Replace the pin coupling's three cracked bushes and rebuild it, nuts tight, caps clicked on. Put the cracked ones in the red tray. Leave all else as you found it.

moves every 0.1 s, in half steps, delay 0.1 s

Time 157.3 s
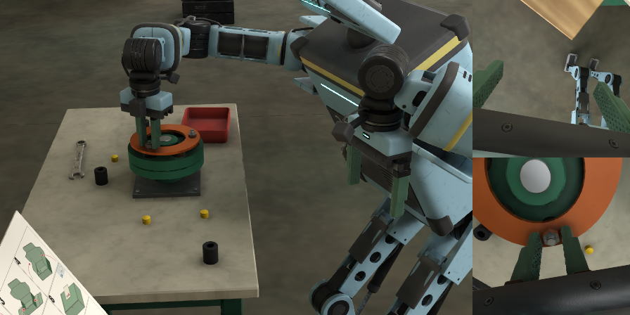C526 R444674618500600500588500452025e466632691 L551645503500600500458500591110e617626484

R500500500500568500500
R500500500500598500500e500496500
R500500500500608500500
R500500500500608500500
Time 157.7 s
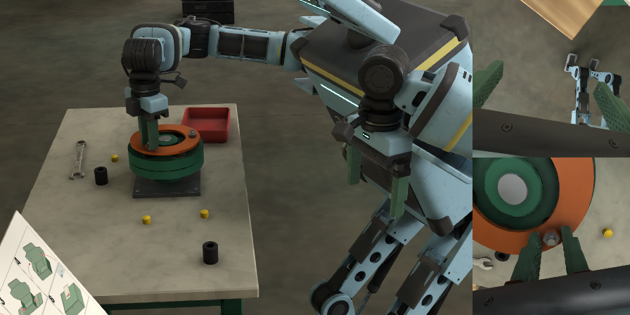C526 R444674618500600500552500415025e466632690 L551645503500600500458500591110e617626484

R500500500500610500500e502492504
R500502500500610500500
R500500500500608503500
R500502500502608501500e500496497
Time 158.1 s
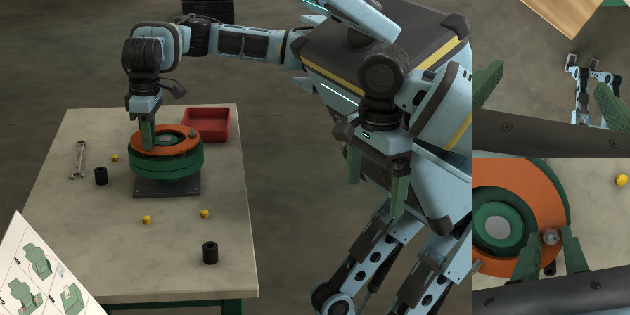C526 R444674618500600500474500403025e466630691 L551645503500600500458500591110e617625484

R500498500500608500500
R500498500499608502500
R500498500499608502500e502492504
R500502500500608500500
